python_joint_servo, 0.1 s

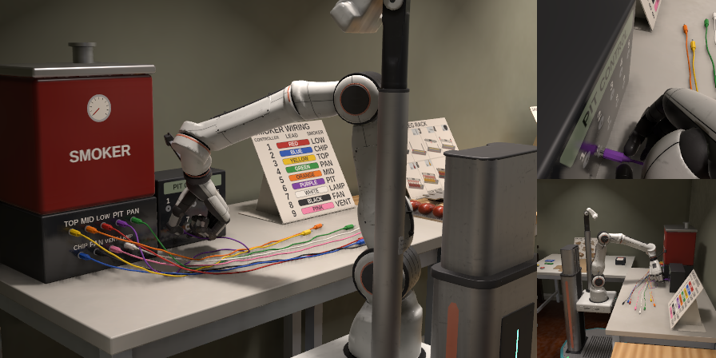R joints -20 3 108 -49 71 119, 613 103 35, 44 28 -85, -5 -94 -34, 3, tips 24 49 155, 25 85 157, 9 62 103, -14 58 88, -30 56 80. Torso joints 349. Base. Camera -844 1197 522, 71 -68 -18, -69 -72 0
arm.servo_j([-0.357, 0.060, 1.890, -0.861, 1.237, 2.078])
arm.gripper.move(0.003)
arm.move_thumb(0.024, 0.049, 0.155)
arm.move_index(0.025, 0.085, 0.157)
arm.move_middle(0.009, 0.062, 0.103)
arm.move_ring(-0.014, 0.058, 0.088)
arm.move_little(-0.030, 0.056, 0.080)
torso.move(0.349)
base.move(0.000, 0.000, 0.000)

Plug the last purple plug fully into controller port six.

arm.servo_j([-0.356, 0.060, 1.890, -0.861, 1.238, 2.078])
arm.gripper.move(0.000)
arm.move_thumb(0.024, 0.053, 0.155)
arm.move_index(0.026, 0.081, 0.157)
arm.move_middle(0.009, 0.062, 0.105)
arm.move_ring(-0.014, 0.057, 0.094)
arm.move_little(-0.030, 0.055, 0.084)
